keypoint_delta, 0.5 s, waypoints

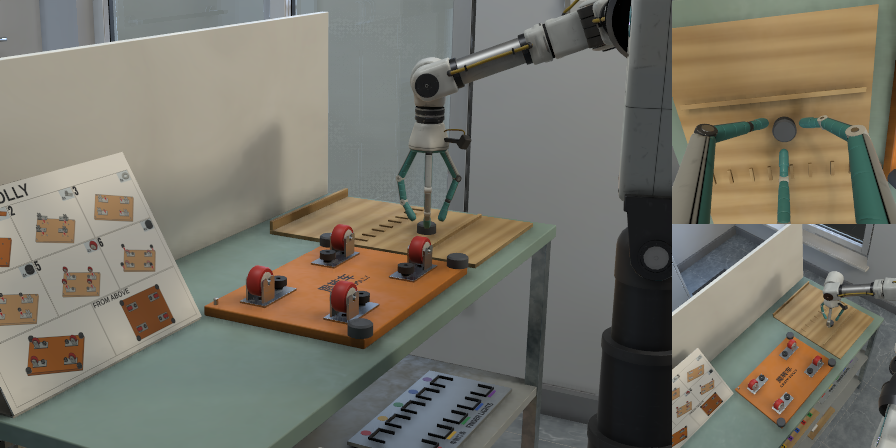R 191 597 2146, 0 100 0, -90 0 -43, 54, tips 0 -34 199, 29 17 200, -29 16 199. Base. Camera 636, 0 27 96, 100 0 0

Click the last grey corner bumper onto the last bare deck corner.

R500513500482500490519499508t500511500i489494500m510495500
